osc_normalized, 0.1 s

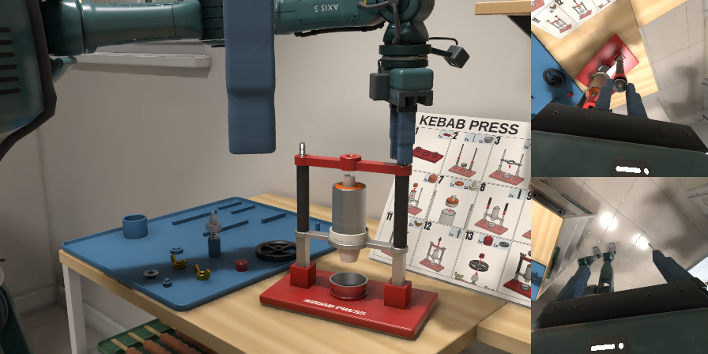R 378 -325 383, 0 0 -100, 0 -100 0, 110. L 593 175 252, 0 0 -100, 4 -100 0, 24. Base. Camera 376 -652 425, 3 97 -24, 100 -3 -2

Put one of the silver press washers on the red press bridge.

[0.000, 0.000, 0.000, 0.000, 0.000, 0.000, -1.00, 0.000, 0.000, -0.009, 0.000, 0.000, 0.000, 0.73, 0.000, 0.000, 0.000]
